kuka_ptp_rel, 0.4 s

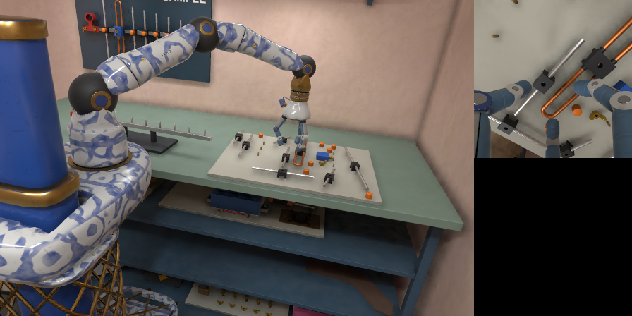R joints 36 60 -33 58 30 71 14, 437 -474 78, -1 2 -100, 18 -98 -2, 60, tips 0 -38 147, 33 19 147, -33 19 147. Torso joints 532. Base. Camera -657 -536 500, 89 20 -41, 25 -97 6

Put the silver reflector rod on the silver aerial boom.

PTP_REL {A1 2.36, A2 2.88, A3 0.42, A4 -5.37, A5 0.51, A6 2.29, A7 1.35}
GRIP(59.9)
